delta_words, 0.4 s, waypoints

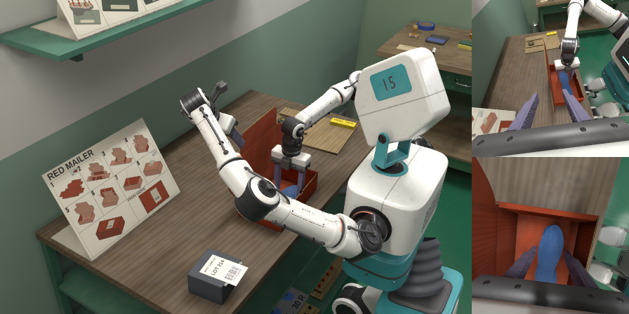R 181 1076 1421, 0 100 0, 85 0 -53, 74. L -18 781 1288, 34 76 55, 85 0 -53, 62. Base. Camera 1106, 0 55 84, 100 0 0

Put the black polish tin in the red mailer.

R right 10 up 78 away 15 tipaway 1 ccw 1 L right 0 B500500500
